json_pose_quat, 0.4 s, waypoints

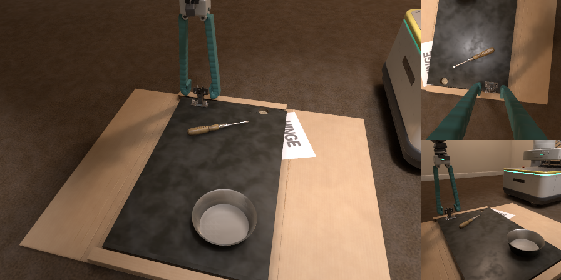R 952 69 79, -1 0 -100, 100 0 -1, 74. Camera 691 913 681, 19 -70 -69, -97 -24 -2
{"arm": {"position": [0.952, 0.069, 0.079], "rotation": [0.003, -0.708, -0.707, 0.001], "gripper": 0.074}}

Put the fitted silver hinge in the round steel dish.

{"arm": {"position": [0.952, 0.069, 0.075], "rotation": [0.000, -0.707, -0.707, 0.001], "gripper": 0.023}}
